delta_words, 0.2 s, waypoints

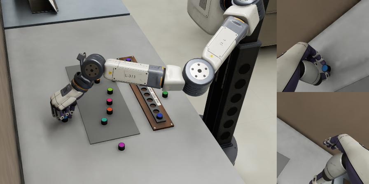R -222 550 1284, 0 100 0, -94 0 -33, 96, tips 15 -12 123, 21 106 124, 4 106 125, -13 107 122, -28 104 102. L -207 865 912, 0 100 0, 94 0 33, 9, tips 15 -29 125, 15 -62 126, 6 -43 74, -10 -40 66, -21 -39 60. Camera 887, 3 63 77, 100 -5 0

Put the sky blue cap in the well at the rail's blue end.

R right 0 L up 2 tipaway 0 close 9t501492497i502509498m500500498r500500497l500500497
